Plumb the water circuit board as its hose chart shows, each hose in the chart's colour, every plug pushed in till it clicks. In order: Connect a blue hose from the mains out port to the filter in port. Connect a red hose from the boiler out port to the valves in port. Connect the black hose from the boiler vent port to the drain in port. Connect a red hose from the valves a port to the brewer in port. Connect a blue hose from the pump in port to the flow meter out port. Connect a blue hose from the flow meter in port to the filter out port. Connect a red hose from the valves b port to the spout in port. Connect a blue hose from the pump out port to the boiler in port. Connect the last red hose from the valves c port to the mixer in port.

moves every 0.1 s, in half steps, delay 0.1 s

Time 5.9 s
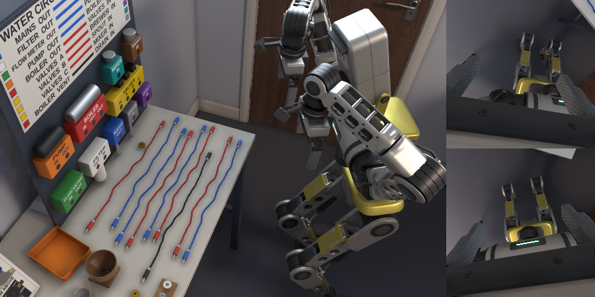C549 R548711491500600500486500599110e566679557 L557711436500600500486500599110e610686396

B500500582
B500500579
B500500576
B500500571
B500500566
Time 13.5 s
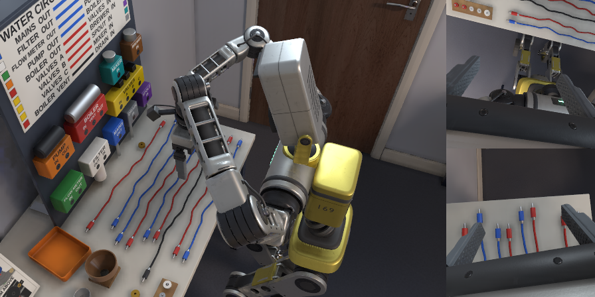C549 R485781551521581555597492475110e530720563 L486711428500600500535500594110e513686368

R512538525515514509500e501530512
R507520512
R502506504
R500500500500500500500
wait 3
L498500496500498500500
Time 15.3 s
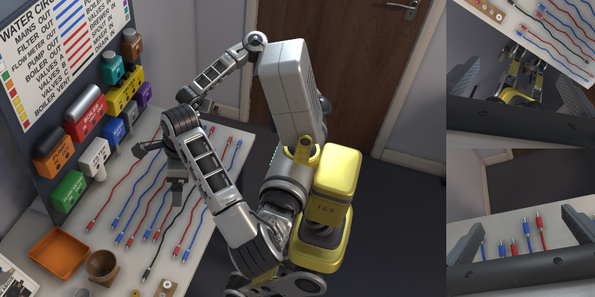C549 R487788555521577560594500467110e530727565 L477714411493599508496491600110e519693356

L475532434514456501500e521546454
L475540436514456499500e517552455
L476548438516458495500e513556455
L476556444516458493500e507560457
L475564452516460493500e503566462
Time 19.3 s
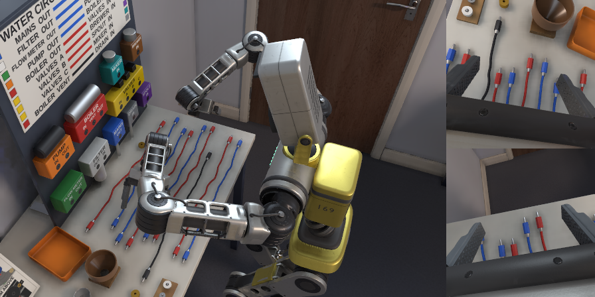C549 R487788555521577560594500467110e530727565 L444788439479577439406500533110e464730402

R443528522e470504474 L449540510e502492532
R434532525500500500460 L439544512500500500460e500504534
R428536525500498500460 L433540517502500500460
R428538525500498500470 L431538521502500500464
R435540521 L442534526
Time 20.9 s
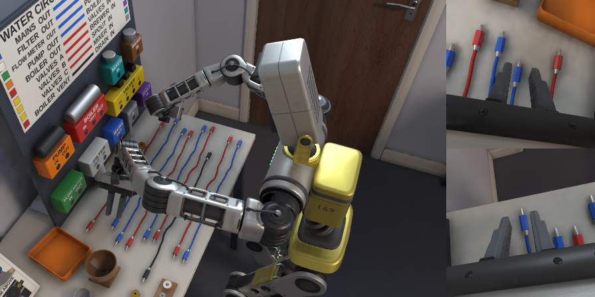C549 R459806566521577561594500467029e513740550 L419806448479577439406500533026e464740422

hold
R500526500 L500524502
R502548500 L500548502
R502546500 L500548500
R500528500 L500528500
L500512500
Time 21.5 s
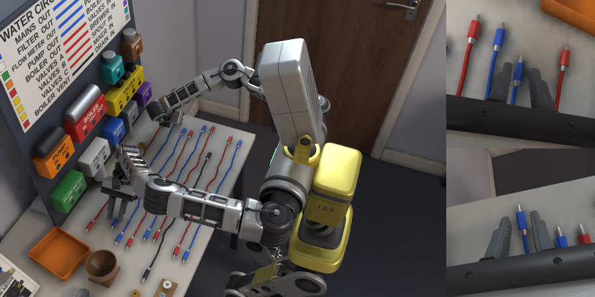C549 R460814566521577561594500467029e512744550 L419814448479576439406500533026e464745424

R500504500
L500500500
R500500500500500500492 L502500500502500500495
L500500500
hold
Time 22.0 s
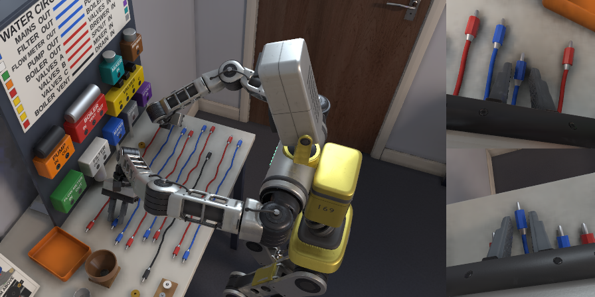C549 R460815566521577561594500467021e512745549 L419815448479577439406500533024e464745424

hold
R500500500500500500480 L500500500500500500479
hold
hold
hold
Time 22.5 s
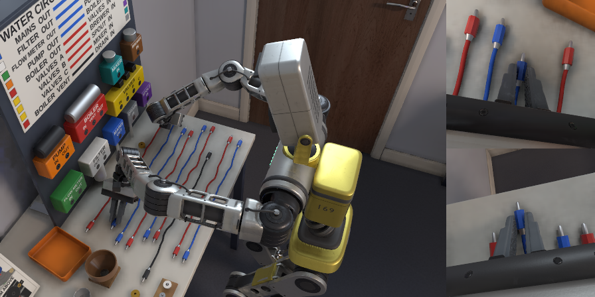C549 R460815566521577561594500467013e512745549 L419815448479577440406500533013e464745424

R500496498 L500496502
R496474494 L500474506500502502500
R491444491500496502500 L499444510500504502500
R489416493502492504500 L493416511500510502500
R486402495502486504500 L489402511500516504500
R481404489500478506500 L487404515502524506500
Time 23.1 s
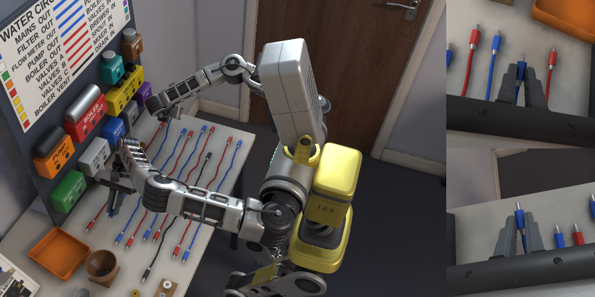C549 R458801564517576562596502471013e513738550 L418801450474577441408498538013e464739422

R481418481501470508500 L489418519504532506500
R480438473503466508500 L494438523504536506500
R478456467501464508500 L498454524504538506500
R478470465500464506500 L500466524504538506500
R480476465501464508500 L500474526504538506500
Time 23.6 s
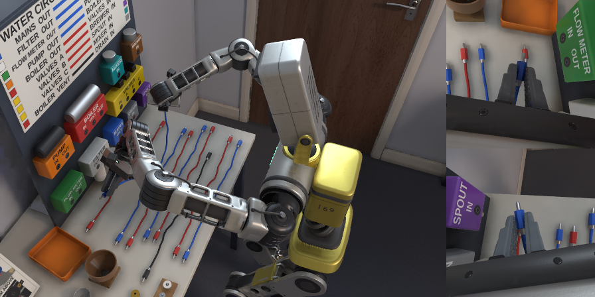C549 R452783557491576564600509503013e519725554 L416783456452577457426491567013e466724414

R479480463499464508500 L500478528504536506500
R479484461497462508500 L502482528504536504500
R479486461497462508500 L502484528506538504500
R481488461497464508500 L502488528506538504500
R479490457497464508500 L504488530508538503500
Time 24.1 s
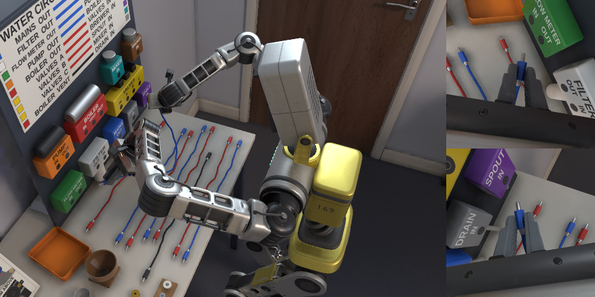C549 R447779548467575556593516533013e523722556 L416778463439576478451485586013e466720408

R477492458495464508500 L504490532508538503500
R477494456495462508500 L502494532510538503500e504494468
R477496456493462511500 L502498534512536503500
R475498454491464511500 L503500536512536501500
R475502452491466511500e507506510 L503506538514534501500
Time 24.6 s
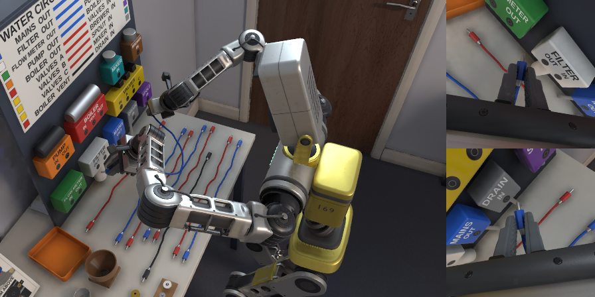C549 R441777536444574537575526561013e526722560 L417777472433574507483476596013e467719400

R472508448489466511500 L503512540518534501500
R470512446487466511500 L503516540520534501500
R468518446485466511500 L501522542520532499500
R468522450483466511500 L501528544520532497500
R471530458485468509500 L499532544520530497500
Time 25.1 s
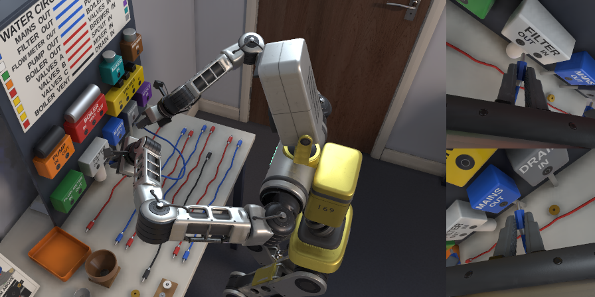C549 R432781521428570506547542578013e526728562 L418782484442570541515459590013e465727392

R474534466486472507500 L499534540518528497500
R476536478490478505500 L498532532512524497500
R483534487492484503500 L498526522508518499500
R492520497496490502500 L499516512504510500500
R498506500
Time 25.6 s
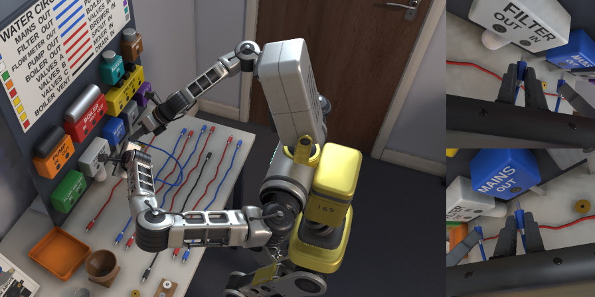C549 R427789515426566486530550581013e525735563 L417789491453566558530450581013e464734392

R500500500500500500500
hold
R500500500
hold
hold
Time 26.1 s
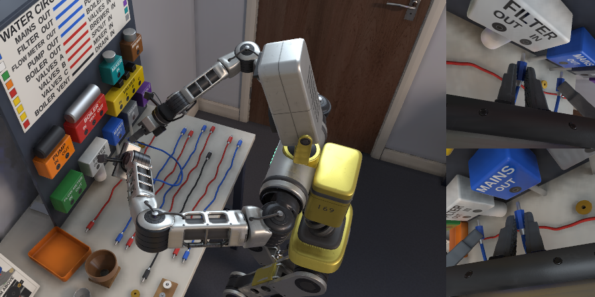C549 R427789516426566486530550581013e525736563 L417789491453566558530450581013e464734392

hold
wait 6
R486498505500500498500 L486500505500502498500
R473498510 L473500510500506496500
R471500510498498498500 L471502510
R478502508 L478500508
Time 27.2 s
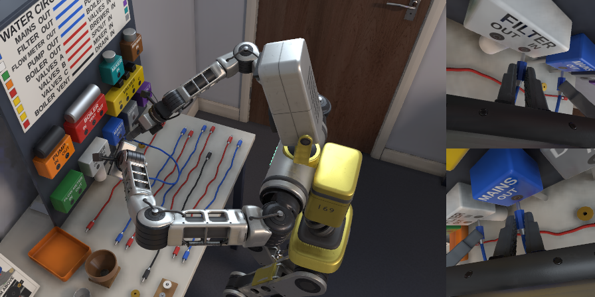C549 R423789517427567486530550581013e523735562 L414789493456567559531450580013e463734394

R481498509500500502500 L480498507
R477498510502502504500 L474498508500498502500
R471498512 L471498510502496504500
R471498512 L471498510
R473498512500502504500 L471498510
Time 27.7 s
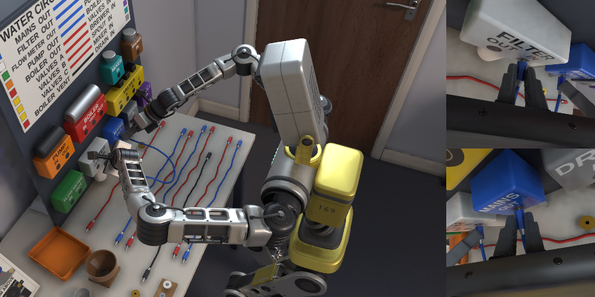C549 R420789518428568486530549582013e521736560 L411789494456568559531450581013e463735397

L478498506
L478498506502498506500
hold
hold
R492498503500502502500 L490498503502498502500
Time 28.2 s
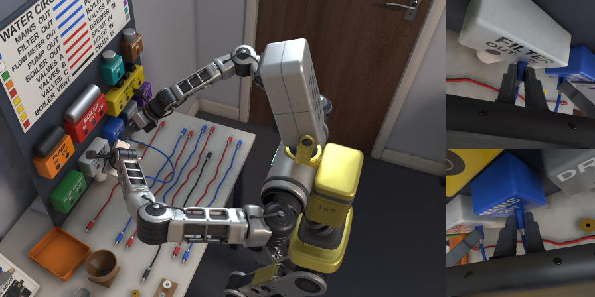C549 R419789518428568486530549582013e520737559 L410789494456568559531450581013e463736398

R500500500500500500500e504490502 L500500500500500500500
R502500498 L502500500
R502500498500500500510 L502500500500500500510
R502500498500500500508 L500500500500500500508
hold
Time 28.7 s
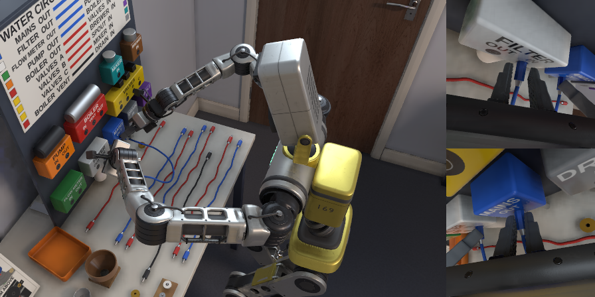C549 R419789518428568485530549582022e521735559 L410789494456568559531450581022e463735398

hold
R504498502 L504498498
R518484505 L513482485e505484482
R539470509502504500500 L524468468500498500503e509474463
R558470520504512500503 L530470448500494502500e514472447
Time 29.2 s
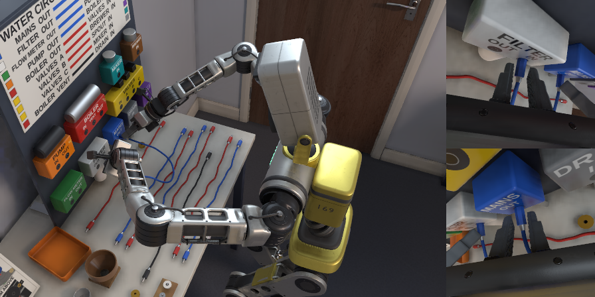C549 R423786519428568486531549582021e524733562 L412785491456568558530450581024e464732394

R566484531504522498500 L529488434496488502500
R561510542506530496500 L517516427494480502500
R553532546506534496505 L507540427492474503504
R548546549506536496500 L501554428492472503500
R546548549506538496506 L499556430492472503500
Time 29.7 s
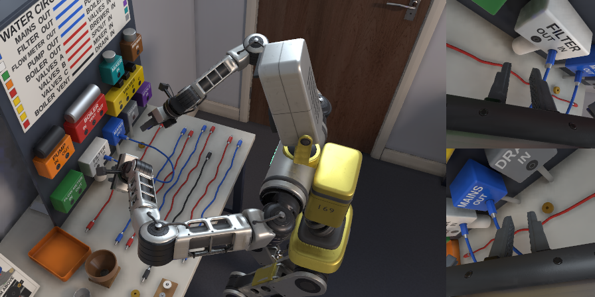C549 R437788528428570506550545574024e531731568 L417789474445569548518454587028e467731382

R543548547506538496500 L499556430490472503500
R539548545506536496500 L497554434490470503503
R535542546506536494500 L496546440488470503500
R533536544507536491500 L494540444488472501500
R527528540507534491500e483500487 L490532451488472501500
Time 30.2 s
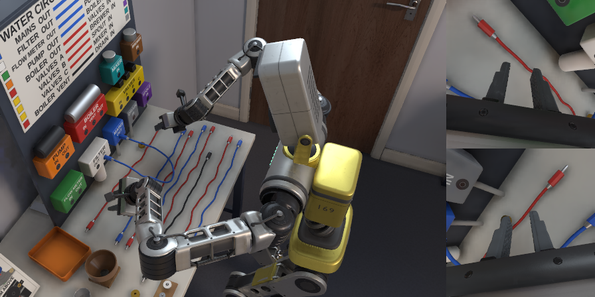C549 R449801542440572535576538553027e531737569 L416804455433571523493463593031e467739377

R521522539507534489503e479500483 L489524455486470501503e493500517
R515514537507534487500 L487514463486470499500e490494529
R513512537507534485504 L486506469486472499500
R508504533505534486500 L484500475484472499500
R504496530505534486500 L482494479484472497500
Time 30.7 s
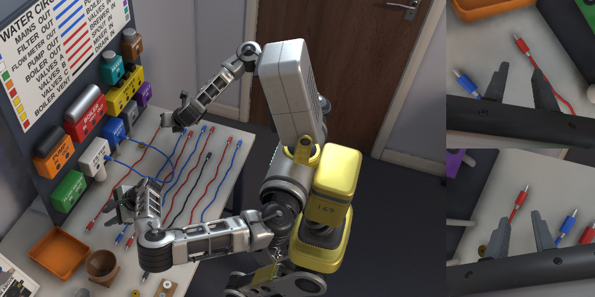C549 R453805552463575555593526528031e525737564 L412807446431572495468475591034e465739384

R498492528505532484500 L481486485484472497500
R494490526505532482500 L479482487484472495503
R494492525503532482500 L477484492484472495500
R492494523503530482500 L475486494484472495500
R489500517501530482500 L474494500485474493500
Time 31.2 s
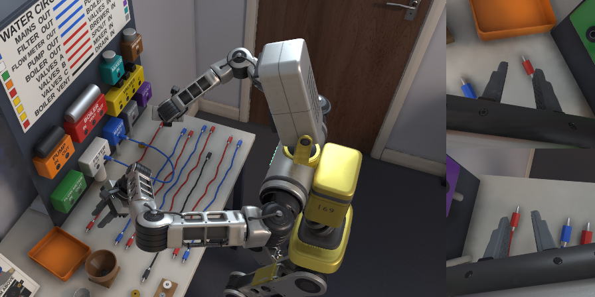C549 R452803559493576564600509500031e517738555 L406803442439572467444490583037e463738397

R487506509499528486503 L474502504487476493500
R486516501499522490500 L476512508490480495500
R488518497499514492500 L481514511492484497500
R492512497500508496500 L489510509
L496504504498498500500
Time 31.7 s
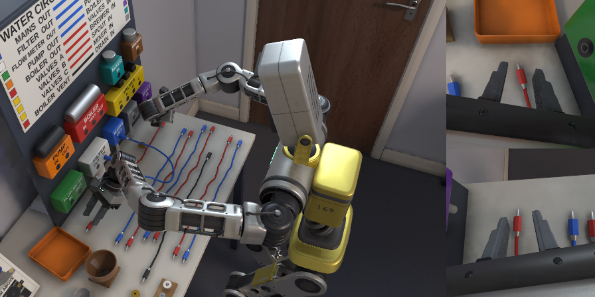C549 R449805559512577563598500482034e510744545 L401805444449571452431500573037e462741410

R500500500
L500500500
R498502502 L498502500
R490512505500498500500 L492512501
R484526507500496500500 L488526503
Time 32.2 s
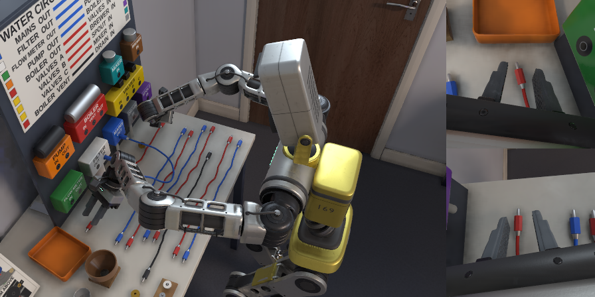C549 R448806560512577563598500482034e509744544 L400806444449571452431500573037e462742412

R486536507 L490536503
R492538505 L494536502
R496528500 L498528502
R500518498 L500518500
L500508500
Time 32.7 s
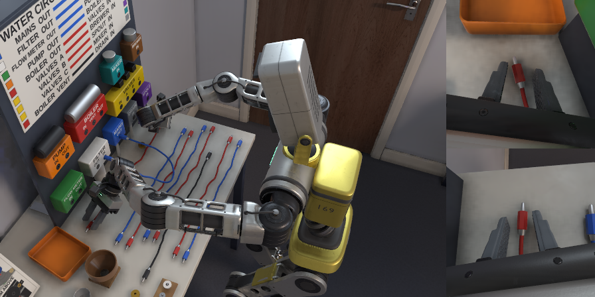C549 R446814561511577563599500483034e507750541 L399814445449571451431500573037e462747415

R500502500
hold
R500500500500500500487 L500500500500500500489
hold
hold
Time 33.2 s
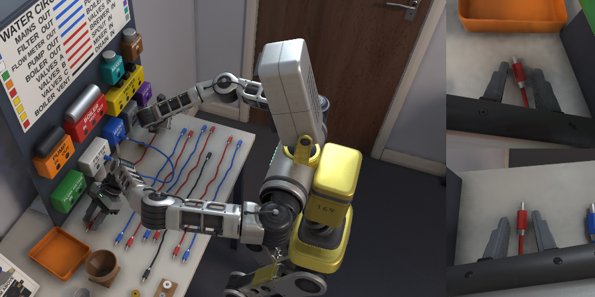C549 R446815561511577563599500483021e507750540 L399815445449571452431500573026e462748415

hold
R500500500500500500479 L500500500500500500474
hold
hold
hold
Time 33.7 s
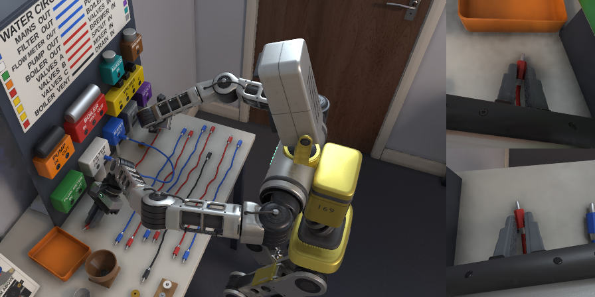C549 R446815560511577563599500483013e507750540 L399815445449571452431500573013e462748415

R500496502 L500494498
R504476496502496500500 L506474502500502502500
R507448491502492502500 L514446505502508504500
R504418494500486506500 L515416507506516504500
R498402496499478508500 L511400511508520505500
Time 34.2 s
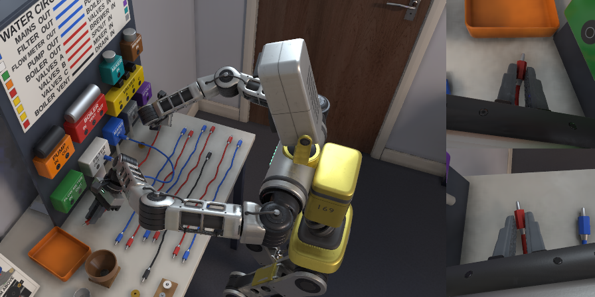C549 R447805559505576564599502489015e510743545 L401804446444571456436497577013e462741410

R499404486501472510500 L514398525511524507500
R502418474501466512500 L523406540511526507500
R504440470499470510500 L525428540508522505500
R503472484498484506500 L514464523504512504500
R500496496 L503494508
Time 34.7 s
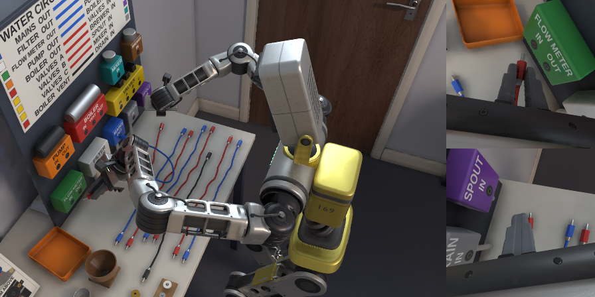C549 R447786554483576563599511513000e517731554 L406784454434570473452488587013e464729402

hold
hold
R500504500500500500511
R500524502496506496500 L500500500
R500548504491512493519
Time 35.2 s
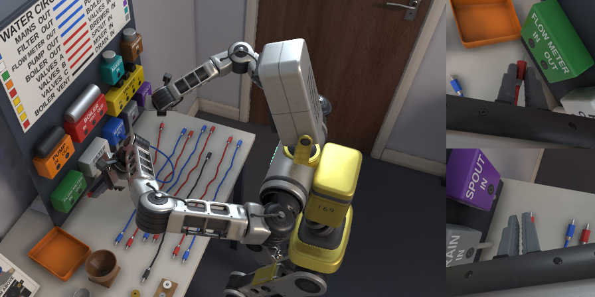C549 R447787554483576563598511513011e518730555 L406784454434570473452487587013e464729402

R497568508487518487500
R495574512483522485500
R497564510485518489500
R500548506489512493500
R502526502
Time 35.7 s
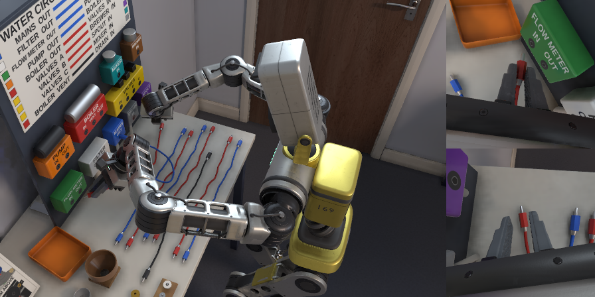C549 R447805557502585553600500495025e512742549 L405784454434570473452487587013e464729402

R502510500498502500503
R500500500
R500498500500500500500
hold
hold
R498514502
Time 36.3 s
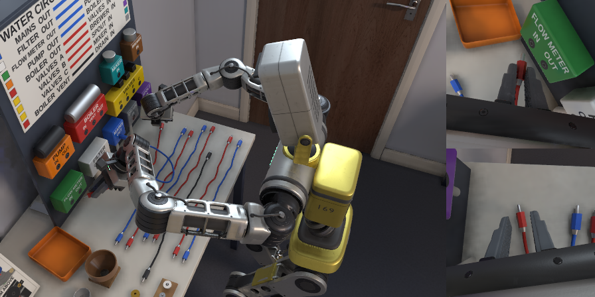C549 R447806557503585553600500495028e512742549 L405784454434570473452487587013e464729402

R496528502
R496538502
R498536500
R500528500
R500516500
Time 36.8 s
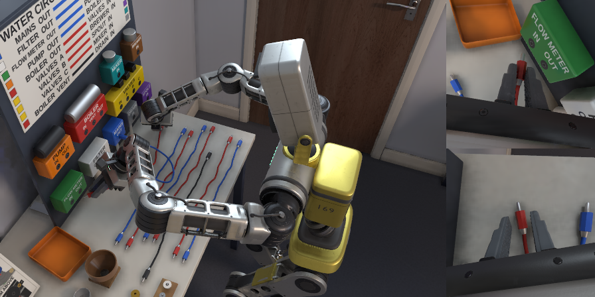C549 R446814557503585553600500495028e511747548 L405784454434570473452487587013e464729402

R498506500
hold
hold
R502500500500502500492
hold
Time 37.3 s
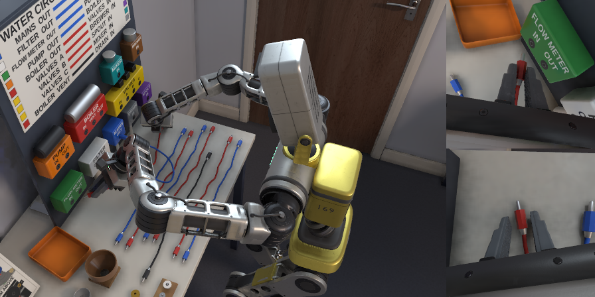C549 R446815557503585553600500495028e511748547 L405784454434570473452487587013e464729402

hold
hold
R500500500500500500480
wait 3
R500496500500498500500 L502498500
R504476500500494502500 L516484497500502500500
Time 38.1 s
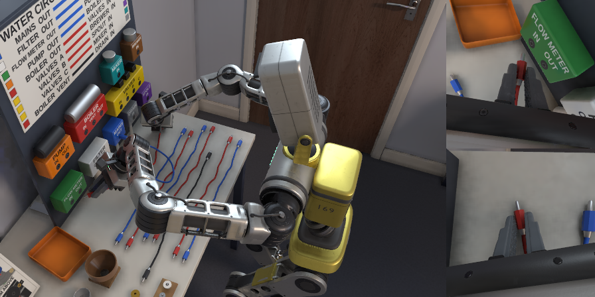C549 R446815557503585553600500494013e511747547 L405784454434570473452487587013e464729402

R508448503500488504500 L532468494502506502500
R511422517501480510500 L540460497504510502500
R510410529499472512500 L539462507506512502500
R504412522497466514500 L536462524506516504500
R496418500497464514500 L533458538508520503500
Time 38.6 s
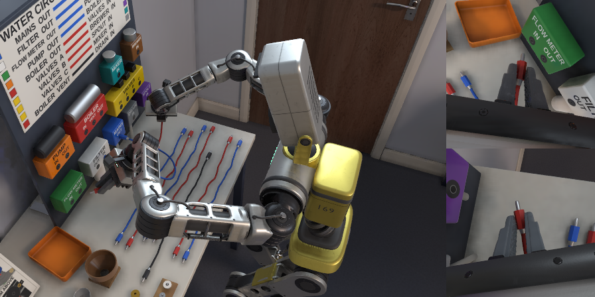C549 R448800560490585552599506509013e519738558 L413776454431570480458484589013e466725396

R486424471497464514500 L530448554510524503500
R478430445497464512500 L527442566510526503500
R475438426495464512500 L525440576510528503500
R472444418493466513500 L524440579512528503500
R474450422493466513500 L519446573514528503500
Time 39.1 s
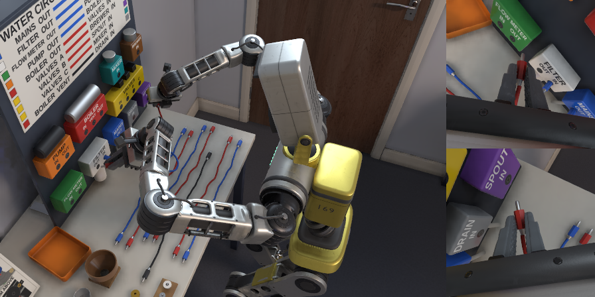C549 R443779549461583540588521543013e527728563 L422761471427568504481474595013e468718397

R477454429493464513500 L515454567512528501500
R482458439491464513500 L512460557512526501500
R486462449489464511500 L510464551512526501500
R489466455489464511500 L507472548514526501500
R489470461489464511500 L503478544514526499500
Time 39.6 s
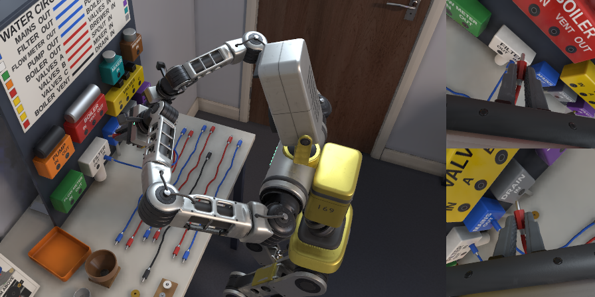C549 R439768533444580520569532565013e528726564 L425750486429565527503465593013e468717399

R486474467489464509500 L497482540512526499500
R482480473486464507500 L493484539512526499500
R475488480486466507500 L484490535512524497500
R469496490488470507500 L478496532512522497500
R468504500490476505500 L476502524508518497500
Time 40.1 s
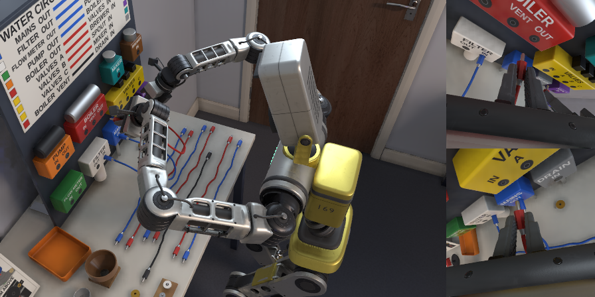C549 R433762524435575489540546579013e530731567 L423746497440561552525453585013e466722398

R472508504492482505500 L477508518506512498500
R482504503 L487504509504506500500
L496502502
hold
hold
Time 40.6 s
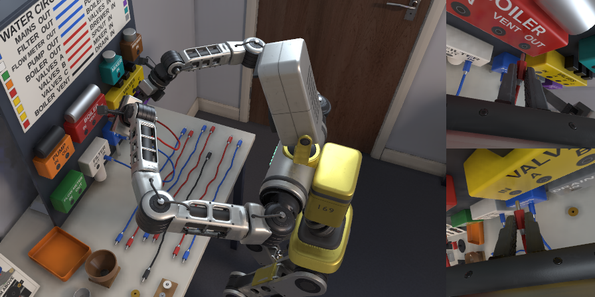C549 R428763525435573479530550581013e529734567 L419747500445560559531450581013e465724399

hold
hold
hold
hold
hold
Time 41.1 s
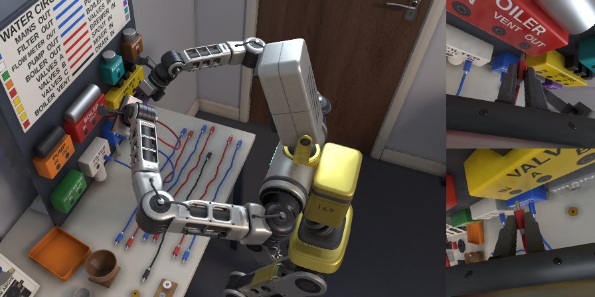C549 R429763525435573479530550581013e529734567 L420747500445560558531450581013e465724399

hold
R490502505500498500500 L486500505
R482502507500496500500 L475500510
R478502508500496498500 L475502512
R480500507 L481502509500500502500
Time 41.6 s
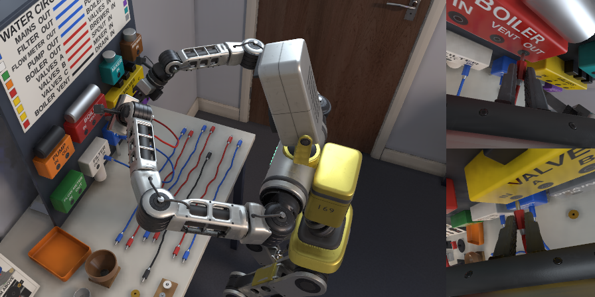C549 R426763526436573478529550582013e528734566 L416747502445560558531450581013e465725400

R478498508500500502500e489494489 L478500508
R473500510500502504500 L471500510502498504500
R471500512 L471500510
R471498512502502506500 L467500512e501496514
R473498512 L473498510502498504500
